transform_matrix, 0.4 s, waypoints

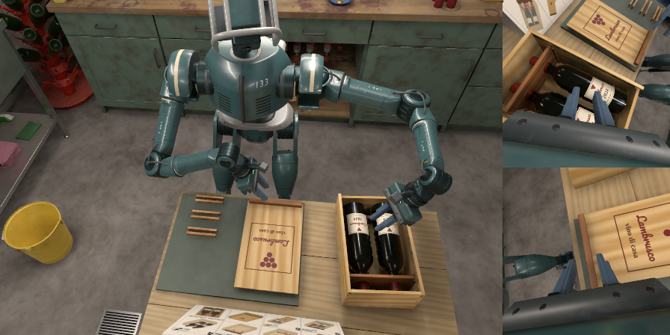R 340 86 97, 0 50 -86, 100 1 0, 38. L 462 430 165, 17 -54 -83, -95 -32 1, 26. Base. Camera 1056 194 1158, -60 -12 -79, -13 99 -5
right matrix: -0.005 1.000 -0.004 0.340 0.864 0.007 0.503 0.086 0.503 -0.001 -0.864 0.097; gripper: 0.038
left matrix: 0.272 -0.947 0.169 0.462 -0.779 -0.320 -0.539 0.430 0.565 0.015 -0.825 0.165; gripper: 0.026
base: 0.000 0.000 0.000

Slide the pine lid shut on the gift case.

right matrix: 0.004 1.000 0.000 0.344 0.863 -0.003 0.506 0.115 0.506 -0.002 -0.863 0.044
left matrix: 0.271 -0.948 0.169 0.462 -0.780 -0.319 -0.539 0.430 0.564 0.014 -0.825 0.165
